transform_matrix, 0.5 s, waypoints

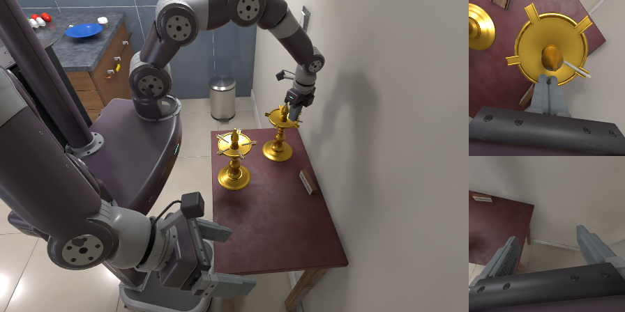R 366 -216 380, 74 24 -63, 51 -81 28, 94. L 474 391 218, -5 4 -100, 64 77 0, 5. Base. Camera 394 -364 795, -12 66 -74, 98 19 1
right matrix: 0.446 0.508 0.737 0.366 0.527 -0.815 0.242 -0.216 0.723 0.280 -0.631 0.380; gripper: 0.094
left matrix: -0.770 0.636 -0.051 0.474 0.634 0.772 0.040 0.391 0.065 -0.001 -0.998 0.218; gripper: 0.005
base: 0.000 0.000 0.000

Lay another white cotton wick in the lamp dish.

right matrix: 0.446 0.508 0.737 0.366 0.527 -0.815 0.243 -0.216 0.724 0.280 -0.631 0.380
left matrix: -0.771 0.635 -0.051 0.469 0.633 0.773 0.041 0.395 0.066 -0.001 -0.998 0.202; gripper: 0.000
